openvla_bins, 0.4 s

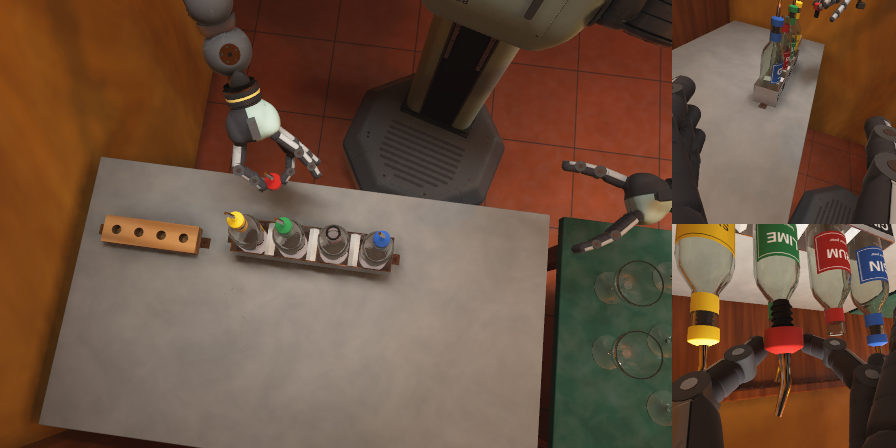R -115 -80 945, 24 83 51, 95 -32 6, 23, tips 0 -21 144, 23 86 142, 0 19 146, -23 78 145. L 433 -31 939, -97 12 20, -10 -99 11, 126, tips 0 76 145, 23 -74 147, 0 -74 147, -23 -74 147. Base. Camera 1169, 0 -20 -98

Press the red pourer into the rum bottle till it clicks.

191 168 108 123 129 129 16 128 128 128 128 128 128 128 128 128 128 128 128 128 128 128 128 128 128 255 128 128 128 128 128 128 128 128 128 128 128 128 128 128 128
